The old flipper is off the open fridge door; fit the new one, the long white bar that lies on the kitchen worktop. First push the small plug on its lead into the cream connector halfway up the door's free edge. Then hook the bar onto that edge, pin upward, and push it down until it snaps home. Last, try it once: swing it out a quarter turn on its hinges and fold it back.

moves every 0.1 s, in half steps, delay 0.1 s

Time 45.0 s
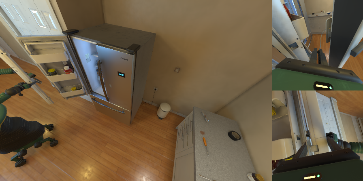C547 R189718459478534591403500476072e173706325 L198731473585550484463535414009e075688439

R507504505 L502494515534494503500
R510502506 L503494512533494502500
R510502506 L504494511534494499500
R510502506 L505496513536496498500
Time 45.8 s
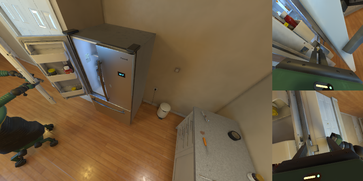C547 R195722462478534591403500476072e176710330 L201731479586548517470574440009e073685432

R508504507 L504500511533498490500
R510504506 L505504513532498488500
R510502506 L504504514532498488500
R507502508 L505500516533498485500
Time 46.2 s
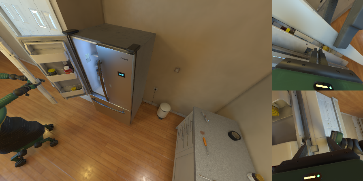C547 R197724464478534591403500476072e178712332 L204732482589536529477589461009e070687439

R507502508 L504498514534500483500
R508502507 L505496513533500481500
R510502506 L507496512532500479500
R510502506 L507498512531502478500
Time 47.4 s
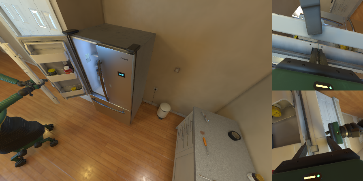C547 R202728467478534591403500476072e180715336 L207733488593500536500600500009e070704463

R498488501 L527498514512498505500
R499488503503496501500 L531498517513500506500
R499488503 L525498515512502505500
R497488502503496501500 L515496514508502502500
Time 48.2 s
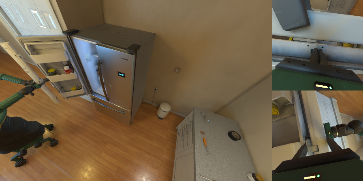C547 R203726468474534590404500472072e180716340 L215733494593500536496599510009e077708463

hold
hold
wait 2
R494492497 L495494499
hold
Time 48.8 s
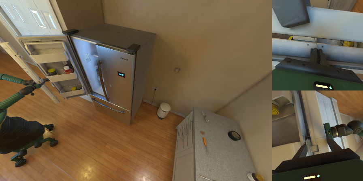C547 R203726468474534590404500472072e180717340 L215733494593500536496599510009e077708464

R494490497
hold
hold
R496494498 L495496503
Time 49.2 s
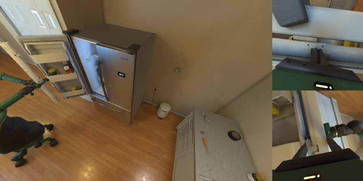C547 R202726468474534590404500472072e180716340 L215733494593500536496599510009e076708463

L495496507
L495496507
L493496504
L494498501500498500500
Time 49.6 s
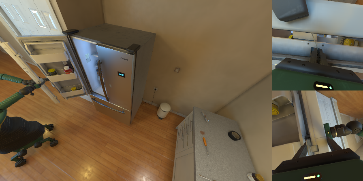C547 R202726468474534590404500472072e180716340 L215733496593500536496599510009e076709464

L494500501
L496500500500498500500
L494500501
L494500501
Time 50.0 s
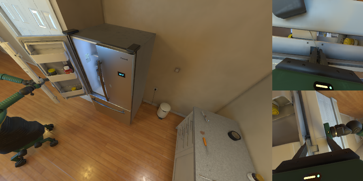C547 R202726468474534590404500472072e180716340 L214734496593500537496599510009e076709464

L494502501
L492500502495498499500
L491500501492496498500
L490498499492494498500
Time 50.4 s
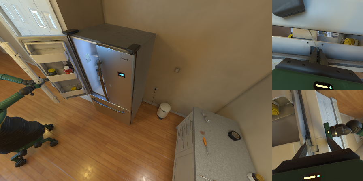C547 R202726468474534590404500472072e180716340 L214734497592499538497600508009e076709464

L489498497491494496500
L489496497491496496500
L490494499492496498500
L491494501495498499500
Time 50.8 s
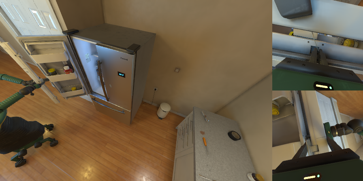C547 R202726468474534590404500472072e180716340 L213734497591500541500600502009e076708463

L495494503
L498494504499504498500
L498494504500506500500
L498496504500506500500
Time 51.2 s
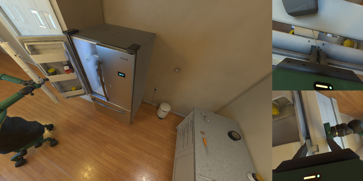C547 R202726468474534590404500472072e180716340 L213734497591500541500600500009e076708464

L499496503500506500500
L499496503
hold
R497494499
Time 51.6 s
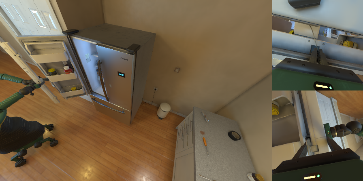C547 R202726468474534590404500472072e180716340 L213734498593500538500600500009e075710466

hold
hold
L496494498
L496494493500504500500
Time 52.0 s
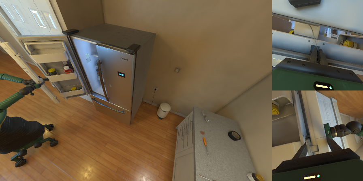C547 R202726468474534590404500472072e180716340 L213733498593500538500600500009e075710466

L497494490500510500500
L496496486502514499500
L496496486501518497500
L498494485499522498500
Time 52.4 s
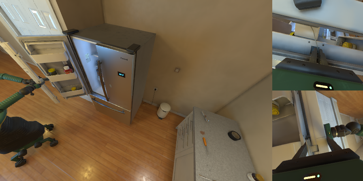C547 R202726468474534590404500472072e180716340 L213733496595500531500600500009e073711468

L498494489500522500500
L498494489500520500500
L499494487500520500500
L499496487502520499500
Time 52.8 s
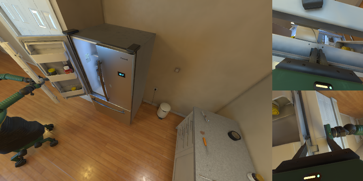C547 R202726468474534590404500472072e180716340 L213733494599501517499600500009e069720474

L499496487502520499500
L497494490499520498500
L493494488499518498500
L489494488500516500500
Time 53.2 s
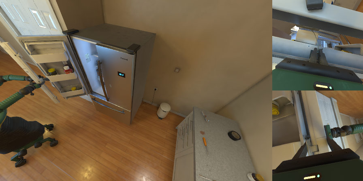C547 R202726469474534590404500472072e180716340 L213733492600500501500600500009e067735481

L486494487500514500500
L484494488502516499500
L485494486502520499500
L487494485499522498500
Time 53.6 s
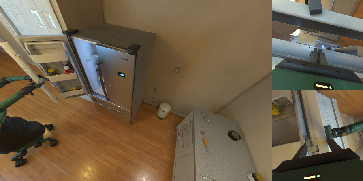C547 R202726468474534590404500472072e180716340 L210733490599501489499600501009e066744483

L492496482499514498500
L496496481
L501494481
L503494485
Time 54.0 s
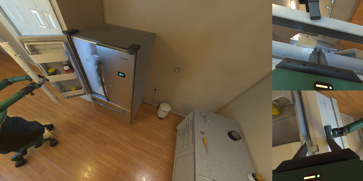C547 R202726469474534590404500472072e180716340 L210733488599500483500600500009e067747483

hold
L499496494
hold
hold
hold
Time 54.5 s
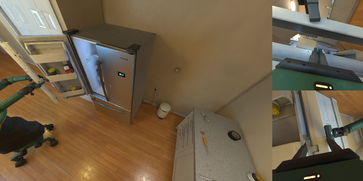C547 R202726468474534590404500472072e180716340 L210733486599500483500600500009e067747483

hold
hold
L500496496
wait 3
L502494499500502500500
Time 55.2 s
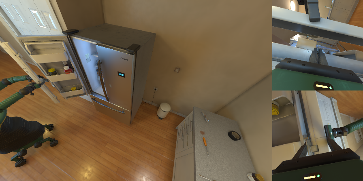C547 R202726468474534590404500472072e180716340 L210733486599500483500600500009e067747483

L505496501500504500500
L509496504
L511496507e522514494
L514496508e524510493
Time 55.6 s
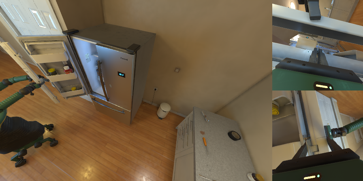C547 R202726468474534590404500472072e180716340 L211733487598500480500600500009e070749482

L516498512e524506493
L519498512e524506493
hold
L511498507
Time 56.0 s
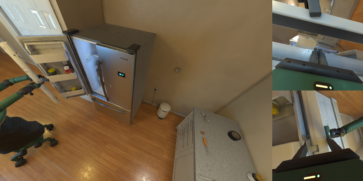C547 R201725468474534590404500472072e180717340 L212732487598500479500600500009e072749482

L504498502
L494498497
L484496493
L487496494
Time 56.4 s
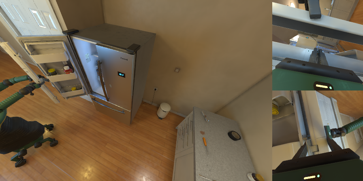C547 R202726468474534590404500472072e180717340 L211733487598500481500600500009e069749483

hold
hold
hold
hold
L494496497
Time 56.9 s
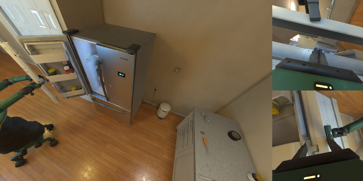C547 R202726468474534590404500472072e180717340 L211733486598500481500600500009e068748483

hold
L495494496
hold
hold
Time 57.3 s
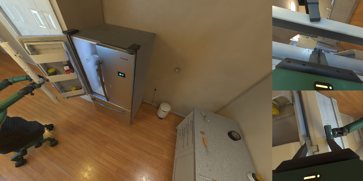C547 R202726468474534590404500472072e180717340 L210733486598500481500600500009e068748483

hold
L486494492500492500500
L473494486500482500500
L465494483502480499500
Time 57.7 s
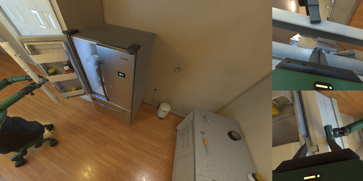C547 R202726469474534590404500472072e180717340 L208732485599500487500600500009e063743483

L465494483502480499500
L470496485501480502500
L472498488501482502500
L482498492500488500500
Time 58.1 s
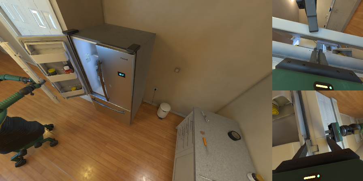C547 R202726468474534590404500472072e180717340 L202732483600500502500600500009e055725479

hold
hold
hold
hold
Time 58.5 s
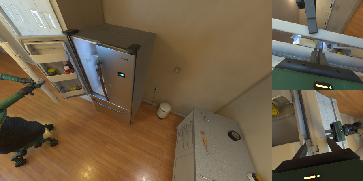C547 R202726468474534590404500472072e180717340 L201733482600500504500600500009e055723478

hold
hold
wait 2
R496494498 L492496498500500500540
R497496499 L485496497500500500540
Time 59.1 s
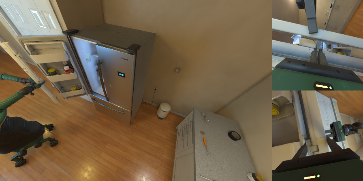C547 R202726468474534590404500472072e180717340 L201733482600500504500600500017e054723478

R496496500 L479494496500500500540
R496496500501498502500 L472494495500500500528
L450494497
R497496499502498499500 L424496493
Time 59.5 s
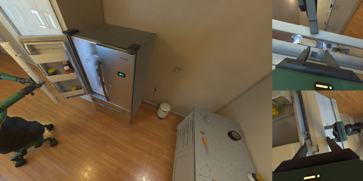C547 R202727469473534590404499471072e180717342 L194732482600500504500600500059e048722478

R496496500 L405494492
L404490491496502498500
R495496499503498501500 L428474488488500495500e437504490
R497496499 L460458486477498492500e465488488
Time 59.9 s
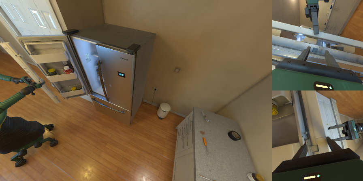C547 R202727470472534590405500470072e181718342 L176730481600499504501600496059e030722476

R500498500501498502500 L485446481472498491500e487482489
L497440479468498489500e498482489
R499496498 L498438480466498490500
R497494499 L495436480466498490500
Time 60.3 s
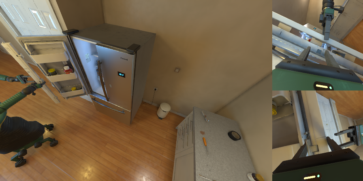C547 R202728470471534589405499469072e181719344 L175721478600494507507597476059e028718473

R496494498503498501500 L495434480465498488500
R496496498 L495438480465496488500
R497496499 L496440481466496490500
R497496499500498500500 L496438481466496490500
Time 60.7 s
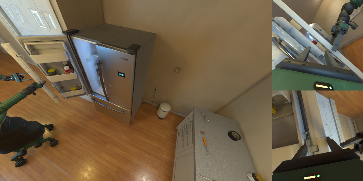C547 R202728471470533589405500468072e181720344 L174706474599489512516585449059e029711468

R497496499 L496436481467496487500
R497496499503498501500 L498438480467498487500
R497496499 L503438482466498490500
R497496499 L508438486466496490500
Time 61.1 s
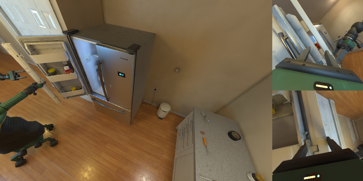C547 R202729472469533589406500467072e181720346 L174695472597485517523569432059e029706465

R497494499500498500500 L508438486468496489500
R497494499502498499500 L508438486467496487500
R496496500 L509440488465496488500e524468474
R497496499503500501500 L509440488466496490500e524466470
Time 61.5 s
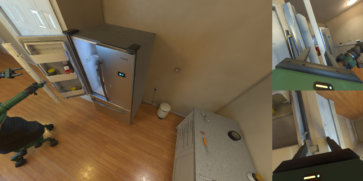C547 R202729473468533589406500466072e182721347 L177682469595482525530544416059e034698459

R498496497501498502500 L510438485466498490500e524468470
R496496498 L509440488465498488500e526470469
R497496499 L507440489465496488500e527472466
R496496500503498501500 L509440488468496489500e528472465
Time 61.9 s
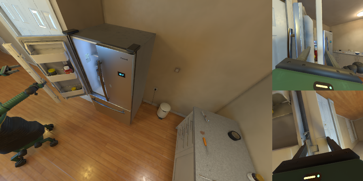C547 R202730473467533589406500465072e182722348 L180669467593482531534518408059e039691451

R497496499 L519444493472496491500e538474466
R497496499 L533452502477496492500e549478469
R498498501500498500500 L554464513485498495500
R497496502 L567474524
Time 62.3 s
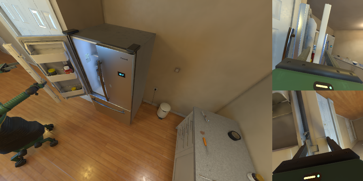C547 R202731473466532588407500464072e182723349 L187660467592483536537501407059e045687446

R497496502 L562482524
R496496500503498501500 L545486518
L521492509
hold
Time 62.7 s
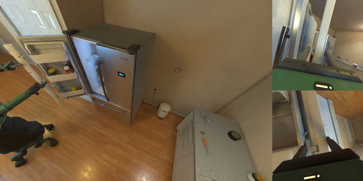C547 R202731474465532588407500463072e182724351 L200657472592483536537499407059e060687444

R494492497500500500500
hold
hold
hold
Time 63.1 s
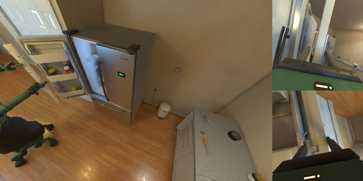C547 R202731474465533588407500463072e182724351 L200657472592483536537500407059e060687444

L495498499
R496494498 L495498499
R496494498
hold
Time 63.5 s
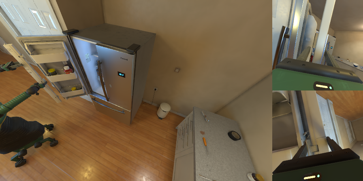C547 R202731474465532588407500463072e182724351 L200658472592483536537500407059e060687444

hold
L495496499500500500460
L494496497500500500460
L494496497500500500460
L494496497500500500462
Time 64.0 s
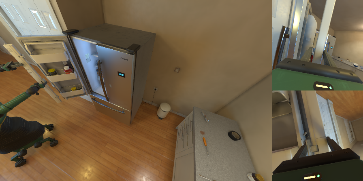C547 R202731474465532588407500463072e182724351 L200658473592483536537500407038e060687444

L495496499
hold
hold
L495496499
hold
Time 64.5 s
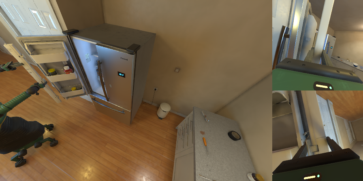C547 R202732474465533588407500463072e182724351 L200658472592483536537500407029e060687444

L495496499502500499500
hold
hold
hold
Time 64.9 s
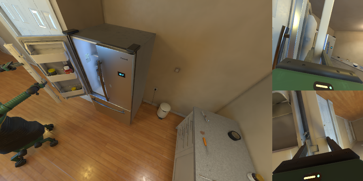C547 R202732474465533588407500463072e182724351 L200658472592483536537500407029e060687445

R496494498503500501520
hold
hold
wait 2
R495498496500500500500
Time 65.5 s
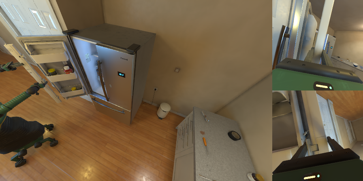C547 R202731474465532588407500463085e182724351 L200659473592484536537500407029e060687444

hold
hold
hold
hold
